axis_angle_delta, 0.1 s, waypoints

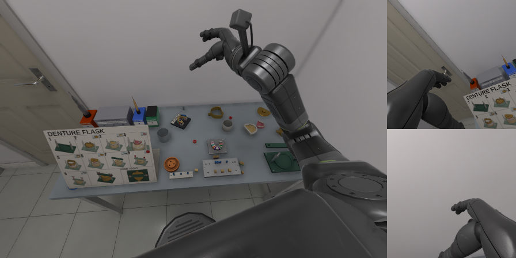R 477 -188 1291, 67 59 -45, 74 -58 35, 96, tips 15 -12 123, 23 106 124, 6 106 125, -10 40 66, -22 39 60. L 398 363 1229, 34 0 -94, -94 0 -34, 96, tips 15 12 123, 21 -106 124, 4 -106 125, -13 -107 122, -28 -104 102. Base. Head -19 51. Camera 62 -24 1482, 59 -21 -78, -33 -94 0

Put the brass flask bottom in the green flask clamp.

right position: -0.6 1.0 -0.8; rotation: -0.85 0.27 0.44 10.0; thumb: 0.0 0.0 0.0; index: 0.0 0.0 0.0; middle: 0.0 0.0 0.0; ring: 0.0 -0.1 0.1; little: 0.0 0.0 0.0
left position: 0.0 0.0 0.0; rotation: -0.77 0.54 -0.34 0.4
base: 0.0 0.0 0.0
